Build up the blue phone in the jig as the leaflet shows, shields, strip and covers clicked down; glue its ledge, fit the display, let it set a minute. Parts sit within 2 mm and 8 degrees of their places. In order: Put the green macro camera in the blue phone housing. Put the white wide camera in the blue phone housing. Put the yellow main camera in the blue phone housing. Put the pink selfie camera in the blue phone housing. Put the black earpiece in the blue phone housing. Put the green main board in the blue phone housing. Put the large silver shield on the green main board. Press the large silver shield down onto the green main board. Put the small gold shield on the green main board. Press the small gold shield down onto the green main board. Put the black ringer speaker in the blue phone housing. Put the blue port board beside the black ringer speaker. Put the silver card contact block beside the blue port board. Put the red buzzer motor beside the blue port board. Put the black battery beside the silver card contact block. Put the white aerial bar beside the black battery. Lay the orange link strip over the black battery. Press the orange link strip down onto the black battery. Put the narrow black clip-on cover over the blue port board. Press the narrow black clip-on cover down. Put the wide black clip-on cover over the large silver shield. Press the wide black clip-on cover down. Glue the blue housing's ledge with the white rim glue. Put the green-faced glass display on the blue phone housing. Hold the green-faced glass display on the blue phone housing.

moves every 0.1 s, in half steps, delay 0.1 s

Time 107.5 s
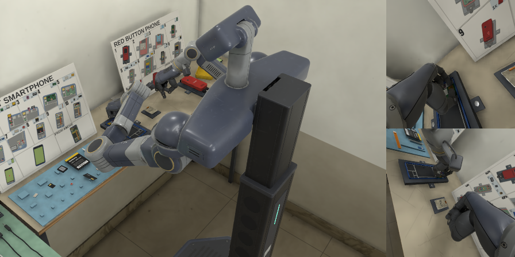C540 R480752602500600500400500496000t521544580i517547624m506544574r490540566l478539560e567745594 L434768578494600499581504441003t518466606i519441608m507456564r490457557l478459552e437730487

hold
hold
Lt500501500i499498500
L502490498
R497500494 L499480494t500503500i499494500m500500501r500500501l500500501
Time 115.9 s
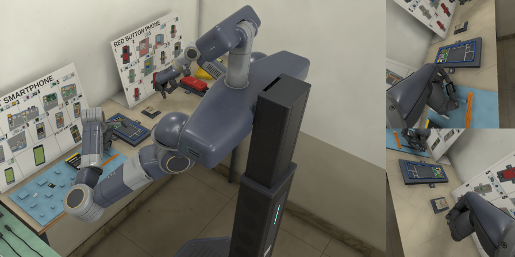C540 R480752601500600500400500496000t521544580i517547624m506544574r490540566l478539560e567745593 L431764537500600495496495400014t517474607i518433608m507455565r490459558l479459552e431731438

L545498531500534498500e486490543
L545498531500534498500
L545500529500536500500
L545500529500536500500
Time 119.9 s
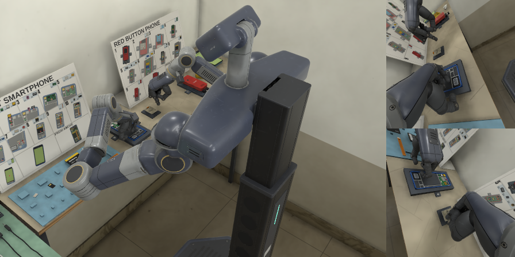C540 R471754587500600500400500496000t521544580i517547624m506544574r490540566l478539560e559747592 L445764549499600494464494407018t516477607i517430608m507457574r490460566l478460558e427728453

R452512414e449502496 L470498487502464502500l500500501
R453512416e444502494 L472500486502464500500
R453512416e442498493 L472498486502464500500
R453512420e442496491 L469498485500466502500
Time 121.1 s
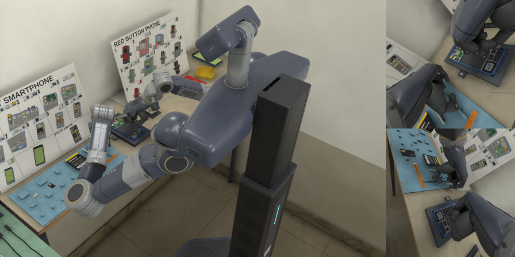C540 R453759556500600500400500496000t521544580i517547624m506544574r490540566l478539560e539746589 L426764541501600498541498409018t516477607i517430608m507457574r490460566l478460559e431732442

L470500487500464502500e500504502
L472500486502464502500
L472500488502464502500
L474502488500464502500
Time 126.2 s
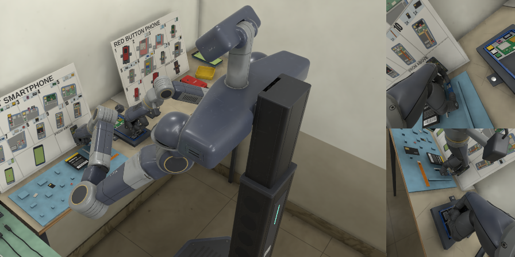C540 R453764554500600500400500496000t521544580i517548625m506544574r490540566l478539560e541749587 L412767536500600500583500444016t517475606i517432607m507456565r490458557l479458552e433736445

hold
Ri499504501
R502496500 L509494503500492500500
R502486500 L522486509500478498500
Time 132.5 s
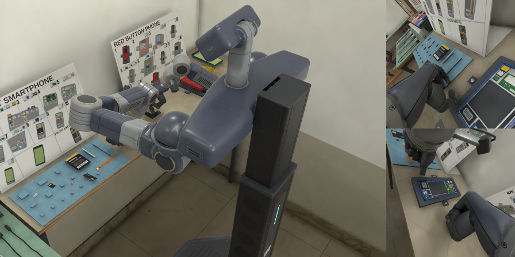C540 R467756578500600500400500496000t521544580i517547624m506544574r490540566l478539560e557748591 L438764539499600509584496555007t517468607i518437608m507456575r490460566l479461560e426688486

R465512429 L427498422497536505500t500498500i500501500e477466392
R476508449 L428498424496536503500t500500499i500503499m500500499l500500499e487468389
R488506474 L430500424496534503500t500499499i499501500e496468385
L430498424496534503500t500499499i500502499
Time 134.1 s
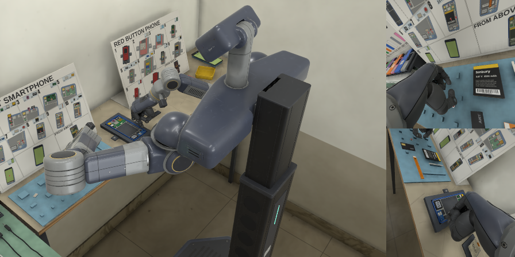C540 R459760562500600500400500496000t521544580i517547624m506544574r490540566l478539560e547748589 L396764496497600504599503487004t517467606i518439608m507456575r490460566l478461560e431680419

hold
hold
hold
Le499520496
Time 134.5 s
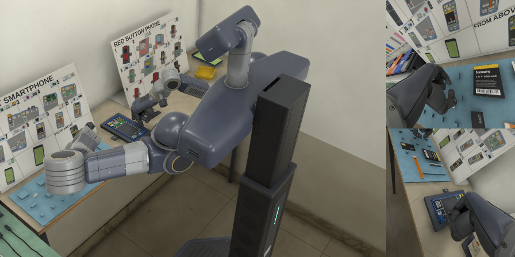C540 R459760562500600500400500496000t521544580i517547624m506544574r490540566l478539560e547748590 L396764496497600504599503487004t517467606i518439608m507456575r490460566l478461560e431680419

Le503554479
Le506578475
Re498498500 L502500500e510588476
Le513592482
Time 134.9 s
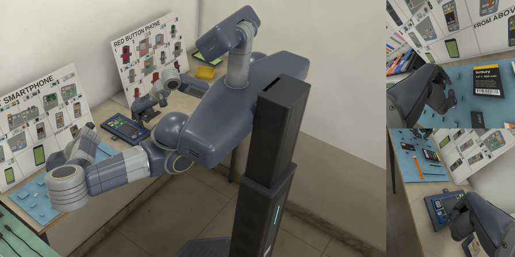C540 R459760562500600500400500496000t521544580i517547624m506544574r490540566l478539560e547748590 L396764496497600504599503487004t517467606i518439608m507456575r490460566l478461560e431689415

Le517592489
Le519590495
Le522590501
L502498500e525588506
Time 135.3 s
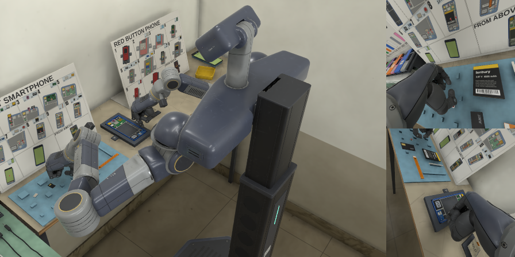C540 R459760562500600500400500496000t521544580i517547624m506544574r490540566l478539560e547748590 L396764496497600504599503487004t517467606i518439608m507456575r490460566l478461560e435709412

Le528586512
Le529584520
Le530580526
Le533576531
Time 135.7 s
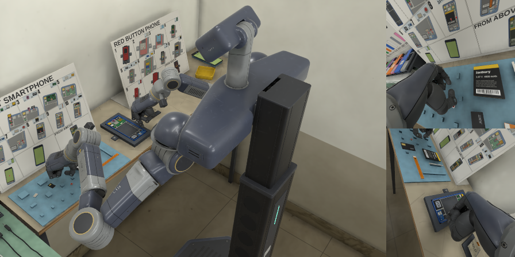C540 R459760562500600500400500496000t521544580i517547624m506544574r490540566l478539560e547749590 L396764496498600504599503487004t517467606i518439608m507456575r490460566l478461560e443732416

Le534572537
Le532562538
hold
hold
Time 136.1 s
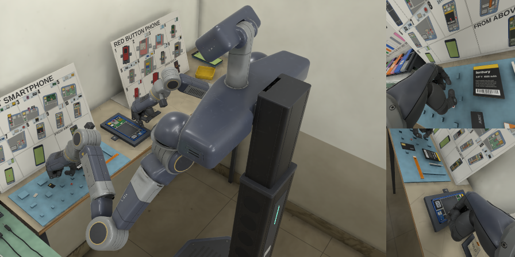C540 R459760562500600500400500496000t521544580i517547624m506544574r490540566l478539560e547748590 L396764496498600504599503487004t517467606i518439608m507456575r490460566l478461560e449743421

Le501504504
hold
hold
L471498468498514502500
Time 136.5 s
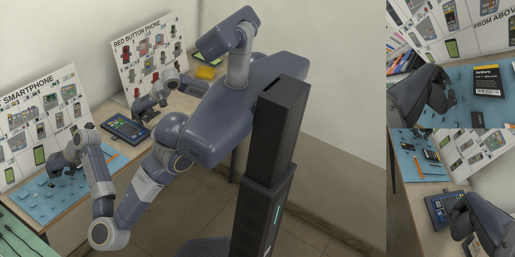C540 R459760562500600500400500496000t521544580i517547624m506544574r490540566l478539560e547748590 L396764496497600504599503487004t517467606i518439608m507456575r490460566l478461560e450745422

L440498437496530503500
L427500420496536503500e521472442
L430500424499534504500e515470451
L444502440499528504500
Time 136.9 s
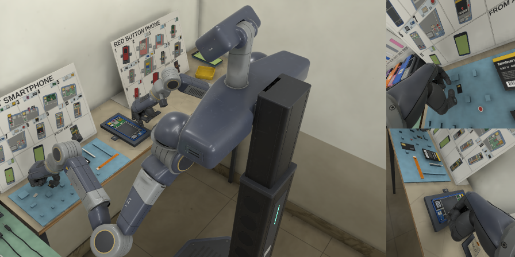C540 R459760562500600500400500496000t521544580i517547624m506544574r490540566l478539560e547748590 L384764483497600502594504467004t517467606i518439608m507456575r490460566l478461560e453741414

L461506457500520502500
L481504479500510502500
L495500493
hold
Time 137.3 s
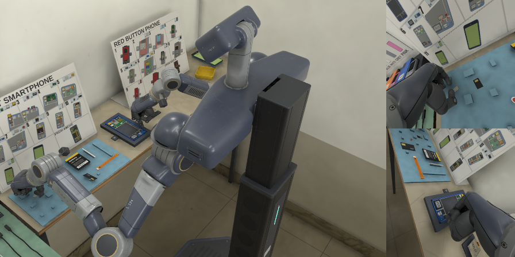C540 R459760562500600500400500496000t521544580i517547624m506544574r490540566l478539560e547748590 L376766475496600502589505455004t517467606i518439608m507456575r490460566l478461560e455738409

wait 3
L504498501
L507498503
hold
hold
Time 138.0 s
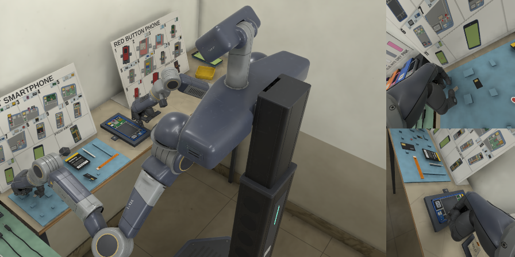C540 R459760562500600500400500496000t521544580i517547624m506544574r490540566l478539560e547748590 L377766476495600502589505456004t517467606i518439608m507456575r490460566l478461560e455738409

hold
R493510497 L503508504500504500500
R485520496 L503516506500506500500
R489520496 L503518506500504500500
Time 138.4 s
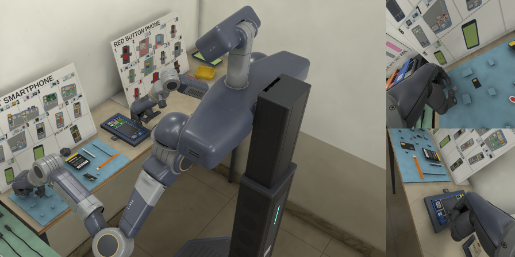C540 R458761562500600500400500496000t521544580i517547624m506544574r490540566l478539560e547749589 L377767476495600502589505454004t517467606i518439608m507456575r490460566l478461560e455739409

R498514498 L503516504
R504506497 L502512502
R508502497 L502508502
hold
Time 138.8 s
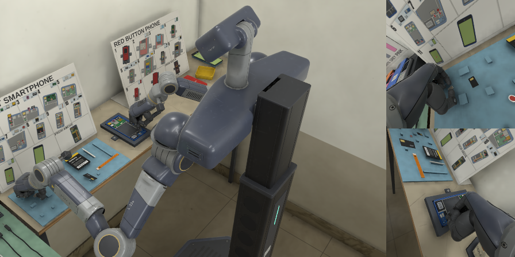C540 R457764561500600500400500496000t521544580i517547624m506544574r490540566l478539560e547750588 L377771477496600502588505453004t517467606i518439608m507456575r490460566l478461560e456741410

hold
hold
Lt500495501i500505500
hold
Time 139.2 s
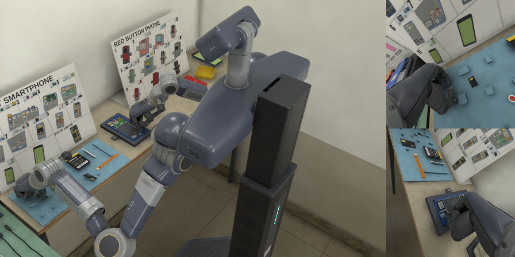C540 R457764561500600500400500496000t521544580i517547624m506544574r490540566l478539560e547750588 L377771477496600502588505453004t517467606i518439608m507456575r490460566l478461560e456741410

Lt500496500i500505500
Lt501500500
Lt501501498i501503498m500500499l500500499
Lt501498498i501504498m500500497r500500497l501500497
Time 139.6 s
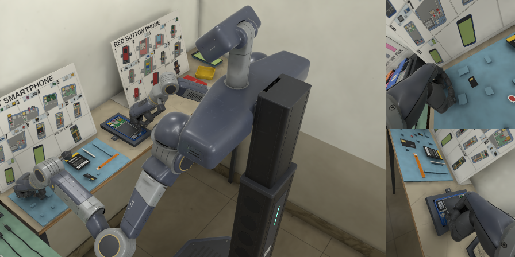C540 R457764561500600500400500496000t521544580i517547624m506544574r490540566l478539560e547750588 L377771477495600502588505453000t517464607i518443608m507456575r490460566l478461560e456741410

R504498499 L504498499
R508498497 L504490499t500496499m500500497
R507496495 L502484500i500504498m500500497r500500497l501500497
R506492497 L502480500t500496498m500500497
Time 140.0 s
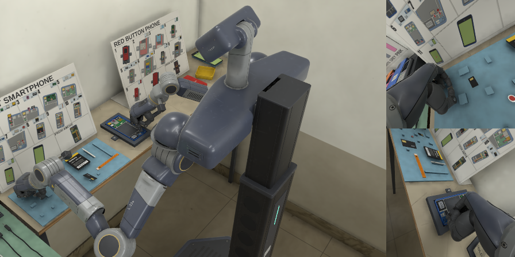C540 R458764560500600500400500496000t521544580i517547624m506544574r490540566l478539560e547750588 L377769477496600502588505453000t517465606i519444608m507456571r491460562l479461557e456740410

R505484503 L502482500m500500497r500500497
R510478511 Lm500500497r499499497l500499498
R510480513
Lm500500497
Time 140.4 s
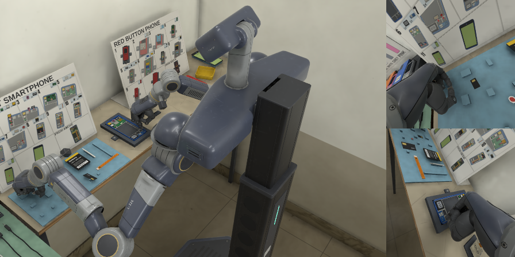C540 R459760562500600500400500496000t521544580i517547624m506544574r490540566l478539560e547749589 L377767477496600502588505453000t517465606i519444608m507456567r490459559l479460554e455739410

Lr500499499l500499499
hold
R502498500
hold
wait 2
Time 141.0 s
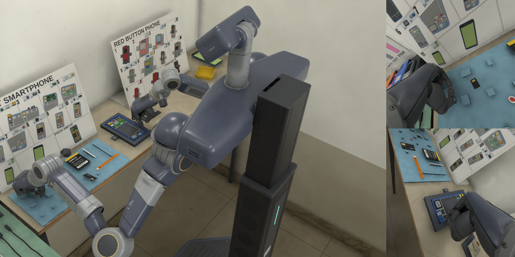C540 R459760562500600500400500496000t521544580i517547624m506544574r490540566l478539560e547749589 L377767477496600502588505453000t517465606i519444608m507456565r490459558l479459553e455739410

hold
R513494520 L517486516e494492499
R525488545 L533478533500502498500e490492502
R537484569 L553480555502504498500e490500512
R545482584500502500500 L567490568502504498500e489510520
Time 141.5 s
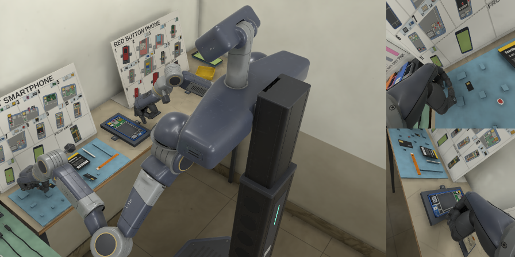C540 R462758568500600500400500496000t521544580i517547624m506544574r490540566l478539560e550749590 L381765481496600502588504452000t517465606i519444608m507456565r490459558l479459553e454738410

R550482589 L572498576e486514526
R550484589 L572500576500502498500e483514531
R548484590 L572498576501504496500e480512538
R546484586 L572498576501504496500e476510542
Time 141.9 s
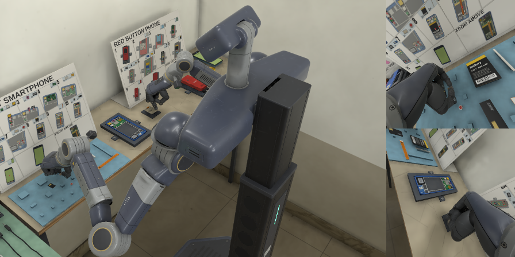C540 R473755588500600500400500497000t521544580i517547624m506544574r490540566l478539560e561748592 L397764498498600503587503450000t517465606i519444608m507456565r490459558l479459553e452741415

R537486569 L574500575501504496500e473510547
R528490548500500500500 L574500574502504498500e471508551
R516494524 L572500574502504498500e473508559
L572500574501504496500e472504567
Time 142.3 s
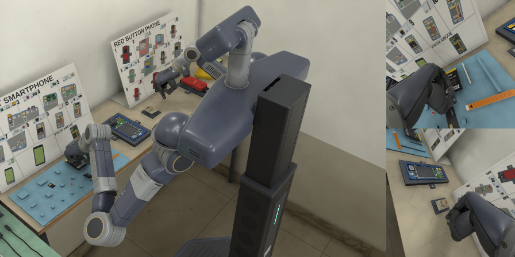C540 R480752601500600499400500497000t521544580i517547624m506544574r490540566l478539560e567745593 L412764515500600504585502448000t517465606i519444608m507456565r490459558l479459553e447743425

L572500574e471502571
L572500574502504498500e473502577
L572498574502504498500e478500582
L572498574502504498500e483498588
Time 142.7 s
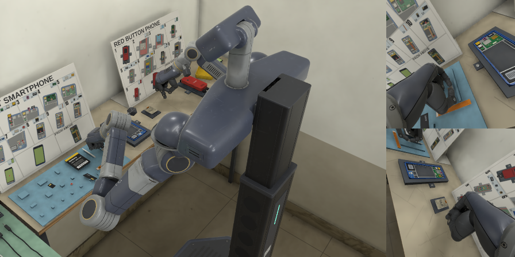C540 R480752602500600500400500497000t521544580i517547624m506544574r490540566l478539560e568745593 L430764533503600505584500446000t517465606i519444608m507456565r490459558l479459553e439744445

L572498574502504498500e487494589
L572500574501504496500e492492590
L570500574e500490591
L567500568502504498500e505490586
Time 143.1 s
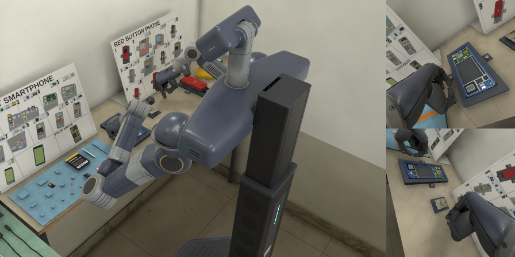C540 R480752602500600500400500497000t521544580i517547624m506544574r490540566l478539560e568745593 L443764548505600505583499444000t517465606i519444608m507456565r490459558l479459553e437743459

L557498556e509490569
L540500538502502498500
L521506519
L507512503
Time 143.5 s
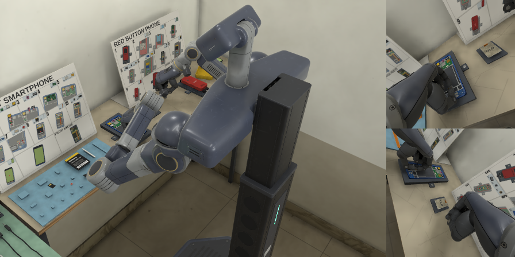C540 R480752602500600500400500497000t521544580i517547624m506544574r490540566l478539560e568745593 L454765559506600505582498442000t517465606i519444608m507456565r490459558l479459553e439741475

L499512496
L497508496
L500504498
hold
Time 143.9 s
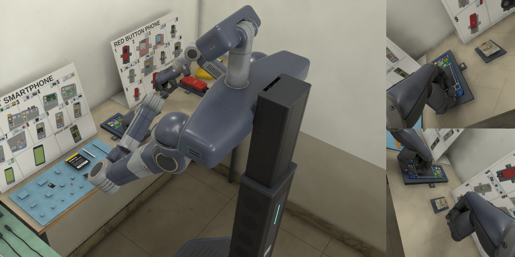C540 R480752602500600500400500497000t521544580i517547624m506544574r490540566l478539560e568745593 L454767559507600506582498442000t517465606i519444608m507456565r490459558l479459553e440742474

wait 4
R499500496 L499500496
L499500494
hold
R499498496
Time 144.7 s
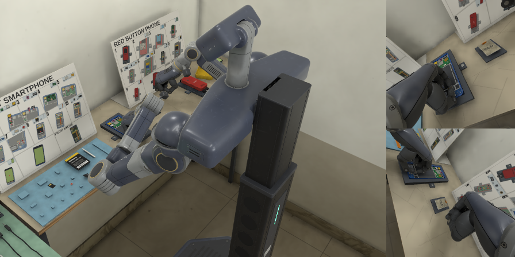C540 R480752601500600500400500497000t521544580i517547624m506544574r490540566l478539560e568745593 L454767559507600506582498442000t517465606i519444608m507456565r490459558l479459553e440743474

hold
hold
L500502500
L500504500
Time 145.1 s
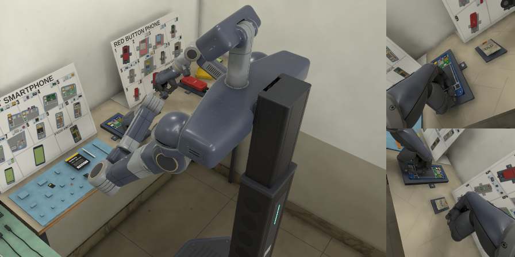C540 R480752601500600500400500497000t521544580i517547624m506544574r490540566l478539560e567745593 L454767559507600506582498442000t517465606i519444608m507456565r490459558l479459553e440743474

L502504500
L502502498i501503499m500499500r500499499
Lt500499499i500501499m500499500
Lt500501500i500499500m500501500r500501500
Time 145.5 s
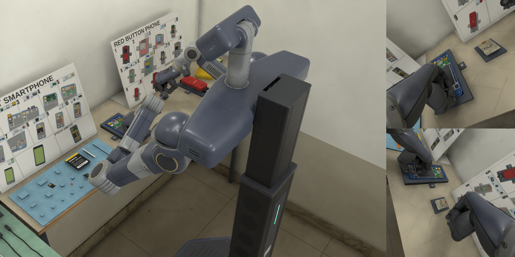C540 R480752601500600500400500497000t521544580i517547624m506544574r490540566l478539560e567745593 L454768559507600506582498442000t517465606i519444608m507456565r490459558l479459553e440743474

Lt500503500i500498500m500501500r500501501
Lt500504501i499497500
Lt500501500i499496500m500500503r500500502l500501502
Lt500502500i499495500m500500506r500501504l500501504
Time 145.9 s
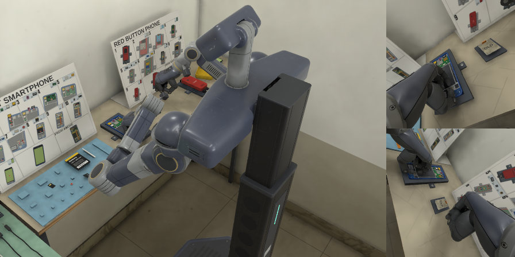C540 R480752601500600500400500497000t521544580i517547624m506544574r490540566l478539560e567745593 L454768559507600506582498442003t517467606i518442608m507457565r490459558l479459553e440743474

L502490498
R499498496 L499480496t500499500i500500499m499500505r500500504l500501504
R489502479 L487478480498502502500i500502500m499500503r500499503
R475506459 L471482458498506502500i500502500r500500502l500500502e483496458
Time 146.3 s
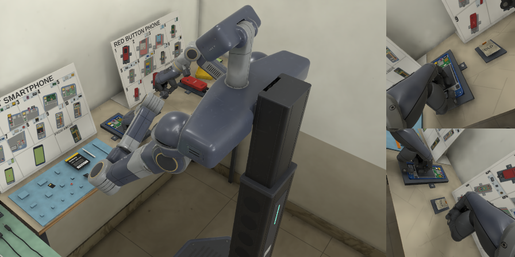C540 R480752601500600500400500497000t521544580i517547624m506544574r490540566l478539560e567745593 L454766559507600506582498442006t517468606i518438608m507457571r490460562l478460557e440742474

R461510433 L451490433501508504500m500500502r500500502l501500501e483504420
R451514417 L438496414501510504500e494510394
R445514409 L435498407501512504500e506510382
R445514409 L435498407499512504500l500500501e516506382
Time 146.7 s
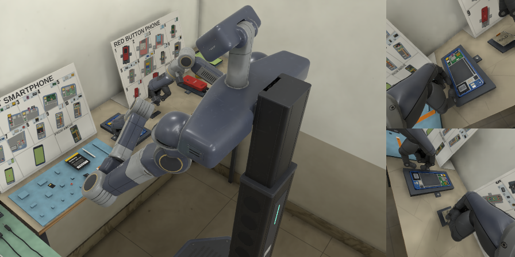C540 R472755589500600500400500497000t521544580i517547624m506544574r490540566l478539560e561747593 L444764546504600505578500438003t517466606i518439608m506457573r490460565l479461559e438743459

R445516409 L435498407499510504500r500500501e525502385
R448516415 L433500409498510502500e531498390
R459514429 L433500409498512502500e538492395
R472510450 L433498407499512504500e544486402
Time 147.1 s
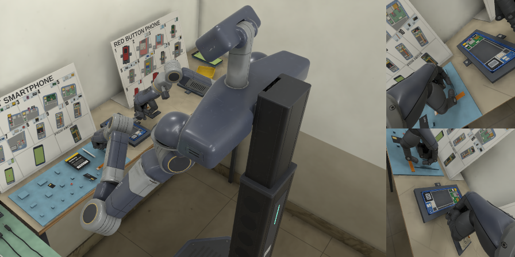C540 R460758569500600500400500497000t521544580i517547624m506544574r490540566l478539560e549747591 L430764526502600504573502431003t517466606i518439608m506457574r490460566l479461560e443744433

R486506472 L435498407499510504500e547484412
L435498409501510504500e547482422
L434500411501512504500e542478433
L436500413499510504500e538478446
